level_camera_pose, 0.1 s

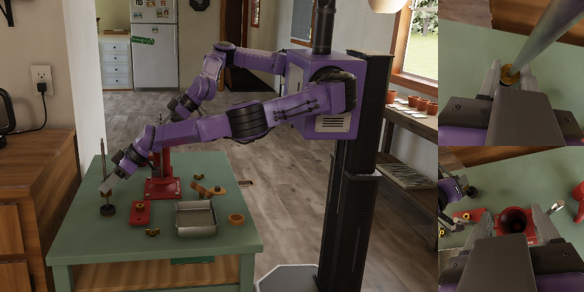R -193 398 1270, -70 71 -9, -13 0 99, 66. L -338 516 1085, -70 71 -9, -13 0 99, 33. Base. Camera 616, 1 33 94, 100 -2 0
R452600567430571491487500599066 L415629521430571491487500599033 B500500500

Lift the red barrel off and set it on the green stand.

R452600568 L415615521430571491487500599000
